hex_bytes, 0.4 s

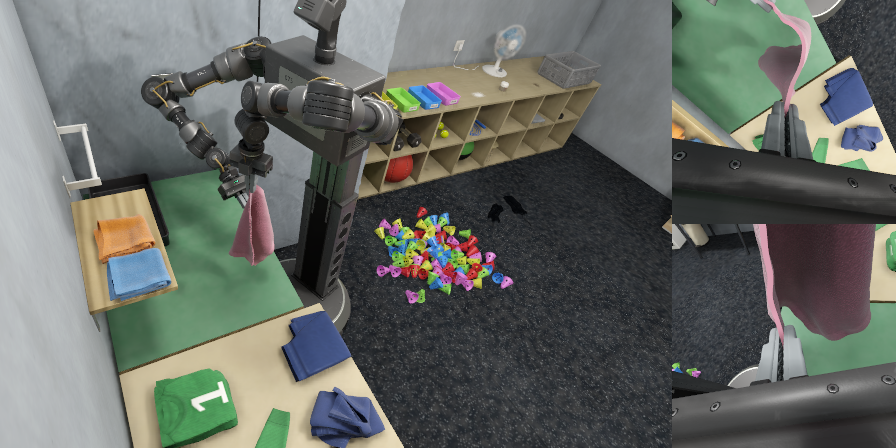R -147 1029 1091, 61 53 -59, -69 0 -72, 3. L -129 820 968, 0 100 0, 94 0 -34, 3. Base. Camera 2058, 10 69 72, 99 -15 0

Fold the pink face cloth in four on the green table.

7C283071380868A7FDFF57D48A586E8057FF5D5FF0800800800
